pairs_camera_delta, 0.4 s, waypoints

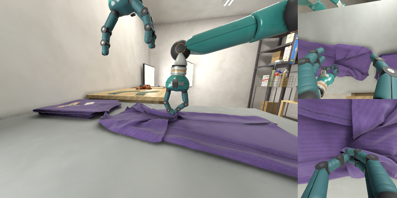R 105 52 411, -5 98 19, -95 -10 29, 0, tips 0 -2 140, 12 4 143, -12 5 144. L -58 -137 250, 1 100 3, -93 0 37, 115, tips 0 67 145, 12 -65 146, -12 -65 147. Base. Head -28 10. Camera 168, 0 -98 -17

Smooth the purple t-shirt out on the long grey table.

R: position x=-1 y=-2 z=-2 rotation rx=+0.2 ry=+0.0 rz=+0.0 thumb thumb_x=+0 thumb_y=+20 thumb_z=-13 index index_x=+0 index_y=-17 index_z=-9 middle middle_x=+0 middle_y=-19 middle_z=-10 | L: position x=+0 y=+0 z=+0 rotation rx=+0.4 ry=+0.0 rz=-0.6 grip=-1 thumb thumb_x=+0 thumb_y=+0 thumb_z=+0 index index_x=+0 index_y=+0 index_z=+0 middle middle_x=+0 middle_y=+0 middle_z=+0 | base forward=+0 left=+0 turn_left=+0.0 | head pan=+0.2 tilt=+0.0
